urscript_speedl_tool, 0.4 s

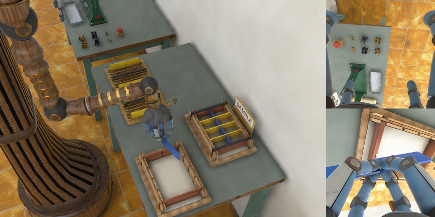R 1 1330 977, 20 95 -25, -14 -22 -96, 6, tips 0 -12 179, 12 -1 178, -1 13 179, -14 1 178. L -538 1206 1836, 8 100 2, -35 4 -94, 195, tips 0 110 179, 110 0 179, 0 -110 179, -110 0 179. Base. Camera 1487, 0 76 66, 100 0 0

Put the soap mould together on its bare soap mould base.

speedl(in_tool([0.093, 0.208, 0.102, -0.14, -0.13, 0.52]), a=5) # right
rq_move(255) # right
set_thumb([0.000, 0.000, 0.000]) # right
set_index([0.000, 0.003, 0.000]) # right
set_middle([0.000, 0.000, 0.000]) # right
set_ring([0.001, -0.003, 0.000]) # right
speedl(in_tool([0.000, 0.000, 0.000, 0.00, 0.00, 0.00]), a=5) # left
rq_move(0) # left
set_thumb([0.000, 0.000, 0.000]) # left
set_index([0.000, 0.000, 0.000]) # left
set_middle([0.000, 0.000, 0.000]) # left
set_ring([0.000, 0.000, 0.000]) # left
set_base([0.000, 0.000, 0.000])
